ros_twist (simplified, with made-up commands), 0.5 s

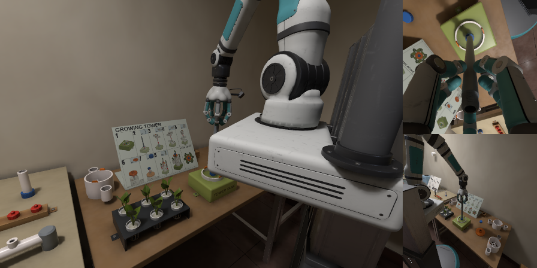R 343 -203 1074, 0 0 -100, 21 98 0, 27, tips 0 -21 147, 20 -7 147, 13 18 147, -12 17 146, -21 -7 147. Base. Camera 15 499 1254, 47 -83 -30, -86 -51 5

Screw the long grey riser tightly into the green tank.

twist: {linear: {x: 0.001, y: -0.001, z: 0.000}, angular: {x: -0.01, y: -0.01, z: 1.64}}
gripper: {position: 0.016}
thumb: {thumb_x: 0.000, thumb_y: 0.010, thumb_z: 0.001}
index: {index_x: -0.009, index_y: 0.005, index_z: 0.000}
middle: {middle_x: -0.007, middle_y: -0.010, middle_z: 0.002}
ring: {ring_x: 0.007, ring_y: -0.007, ring_z: 0.000}
little: {little_x: 0.009, little_y: 0.004, little_z: -0.001}
cmd_vel: {linear: {x: 0.000, y: 0.000}, angular: {z: 0.000}}
